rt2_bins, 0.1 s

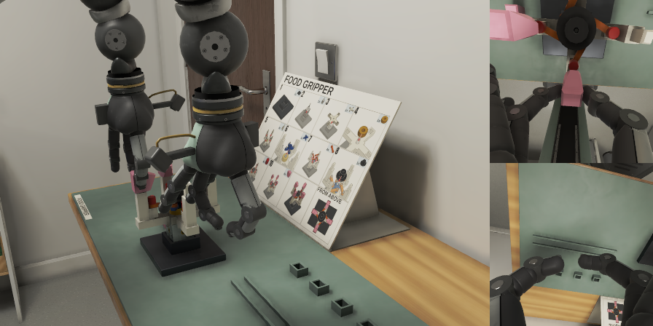R 402 -290 183, 1 0 -100, -28 96 0, 14, tips 0 -17 129, 23 102 129, 0 15 131, -23 102 129. L 364 1 172, 2 2 -100, -1 -100 -2, 16, tips 0 19 144, 23 -89 140, 0 -16 146, -23 -79 145. Base. Camera 172 -856 479, 40 86 -32, 90 -43 -4

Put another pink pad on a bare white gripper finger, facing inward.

0 128 128 128 128 128 128 226 128 128 128 128 128 128 128 128 128 128 128 128 128 128 128 128 128 128 252 128 128 128 128 128 128 128 128 128 128 128 128 128 128 128
